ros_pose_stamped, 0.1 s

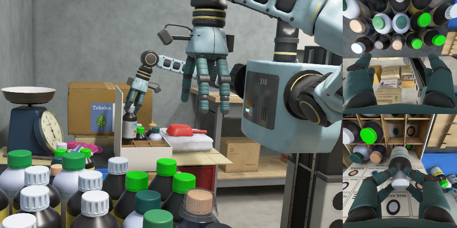R 423 -526 978, 31 2 -95, -4 100 1, 10, tips 19 -12 130, 19 14 130, -19 16 131, -19 -15 131. L 372 287 1137, 0 0 -100, 0 -100 0, 112, tips 19 66 131, 19 -66 131, -19 -66 131, -19 66 131. Base. Camera 569 913 1226, -21 -96 -18, -98 21 6
right_pose: {position: {x: 0.4225, y: -0.5265, z: 0.9778}, orientation: {x: -0.019, y: 0.988, z: 0.006, w: 0.156}}
right_gripper: {position: 0.0095}
right_thumb: {thumb_x: 0.0191, thumb_y: -0.0121, thumb_z: 0.1298}
right_index: {index_x: 0.0186, index_y: 0.0136, index_z: 0.1302}
right_middle: {middle_x: -0.0186, middle_y: 0.0158, middle_z: 0.1305}
right_ring: {ring_x: -0.0186, ring_y: -0.0146, ring_z: 0.1305}
left_pose: {position: {x: 0.3721, y: 0.2872, z: 1.1367}, orientation: {x: -1.000, y: 0.000, z: 0.001, w: 0.001}}
left_gripper: {position: 0.1117}
left_thumb: {thumb_x: 0.0186, thumb_y: 0.0661, thumb_z: 0.1310}
left_index: {index_x: 0.0186, index_y: -0.0661, index_z: 0.1310}
left_middle: {middle_x: -0.0186, middle_y: -0.0661, middle_z: 0.1310}
left_ring: {ring_x: -0.0186, ring_y: 0.0661, ring_z: 0.1310}
base: {forward: 0.0000, left: 0.0000, turn_left: 0.000}

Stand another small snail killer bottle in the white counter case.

right_pose: {position: {x: 0.4278, y: -0.5428, z: 0.9758}, orientation: {x: -0.018, y: 0.987, z: 0.001, w: 0.158}}
right_gripper: {position: 0.0000}
right_thumb: {thumb_x: 0.0190, thumb_y: -0.0045, thumb_z: 0.1269}
right_index: {index_x: 0.0186, index_y: -0.0001, index_z: 0.1244}
right_middle: {middle_x: -0.0186, middle_y: 0.0023, middle_z: 0.1255}
right_ring: {ring_x: -0.0186, ring_y: -0.0010, ring_z: 0.1247}
left_pose: {position: {x: 0.3717, y: 0.2877, z: 1.1368}, orientation: {x: -1.000, y: 0.000, z: 0.001, w: 0.000}}
